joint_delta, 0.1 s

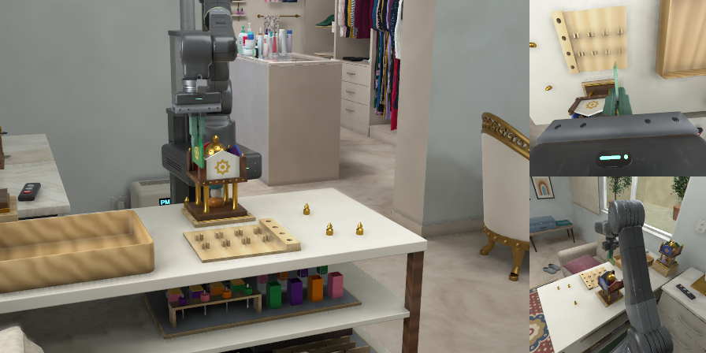R joints 20 43 63 0 73 -13, 596 -260 240, 0 0 -100, -12 -99 0, 4. Torso joints 489. Base. Camera 2105 -822 564, -87 43 -25, 44 90 0

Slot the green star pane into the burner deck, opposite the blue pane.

R501417596499492495496 B500500500
